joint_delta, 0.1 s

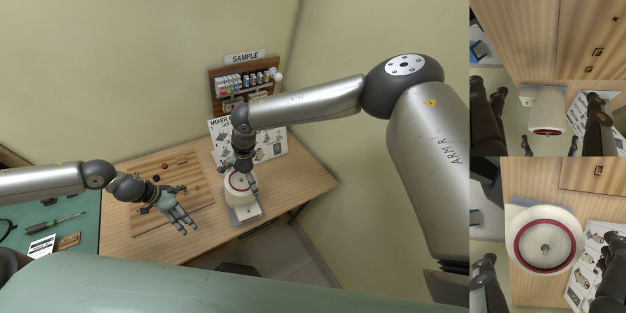R joints 103 3 -118 94 -62 11 139, 485 26 997, 0 1 -100, 74 67 0, 126, tips 0 -91 135, 23 90 136, 0 90 136, -23 90 137. L joints 80 81 -112 136 -39 -15 -23, 363 226 960, 22 -42 -88, 89 45 1, 126, tips 0 76 145, 23 -99 132, 0 -74 147, -23 -101 131. Torso joints 850. Base. Head 7 51. Camera 130 11 1571, 62 7 -78, 11 -99 0

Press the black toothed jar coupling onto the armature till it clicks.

Rt500500500i500500500m500500500r500501500 Lt500500500i500496497m500500500r500498499 B500500500
